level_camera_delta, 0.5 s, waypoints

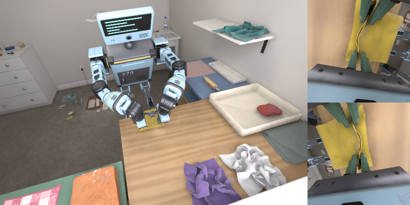R -119 705 665, 11 92 37, 24 34 -91, 13. L -26 706 687, -26 93 28, -22 -33 92, 13. Base. Camera 1488, -5 63 78, 100 8 0

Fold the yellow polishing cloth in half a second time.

R503494492490500498524 L502495491490500498524 B501500500
